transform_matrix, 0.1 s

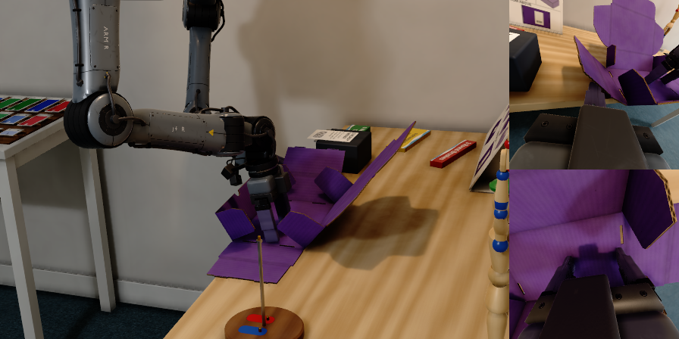R 273 -57 17, 21 0 -98, 0 -100 0, 79. L 201 217 44, 93 -31 -21, -30 -95 8, 0. Base. Camera 809 -1533 730, -34 87 -35, 94 35 -5
right matrix: 0.978 0.005 0.210 0.273 0.004 -1.000 0.002 -0.057 0.210 -0.001 -0.978 0.017; gripper: 0.079
left matrix: 0.227 -0.301 0.926 0.201 0.007 -0.951 -0.310 0.217 0.974 0.076 -0.214 0.044; gripper: 0.000
base: 0.000 0.000 0.000

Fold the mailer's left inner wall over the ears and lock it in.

right matrix: 0.978 0.006 0.209 0.272 0.006 -1.000 0.001 -0.058 0.209 0.000 -0.978 0.013
left matrix: 0.389 -0.408 0.826 0.213 0.005 -0.895 -0.445 0.208 0.921 0.177 -0.346 0.072; gripper: 0.040
